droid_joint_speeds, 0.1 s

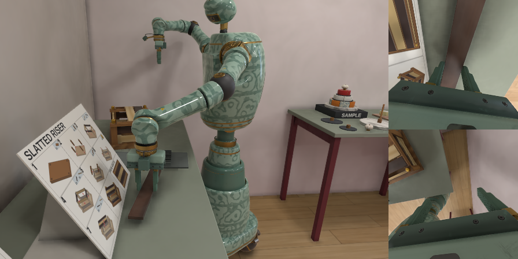R joints 166 63 -147 119 -96 106 -172, 362 -343 372, 0 -1 -100, -1 -100 1, 110. L joints 57 64 -67 51 109 -84 -94, 440 612 42, 0 0 -100, -98 22 0, 41. Torso joints 379. Base. Camera 431 1385 485, -17 -94 -31, -99 16 4

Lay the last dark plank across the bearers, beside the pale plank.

[0.02, -0.01, 0.01, -0.01, 0.01, 0.02, -0.01, 0.00, 0.66, 0.41, -0.43, 0.59, 0.34, -0.48, 0.47, 0.71, -0.010, 0.000, 0.000, 0.00]
